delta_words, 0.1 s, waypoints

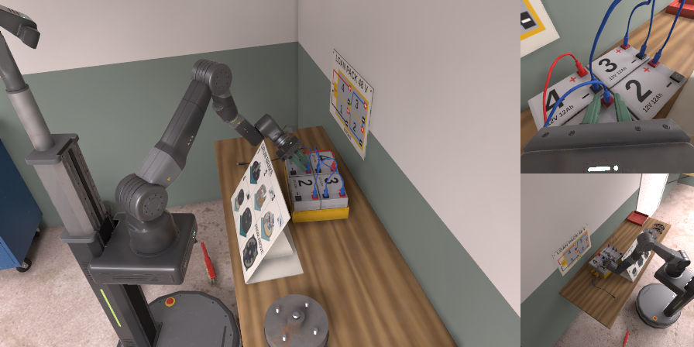R 125 889 1196, 65 62 -44, -55 -1 -83, 25. Base. Camera 1013, -4 61 79, 100 6 0

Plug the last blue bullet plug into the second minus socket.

R left 30 up 30 away 20 tipaway 0 B500501500
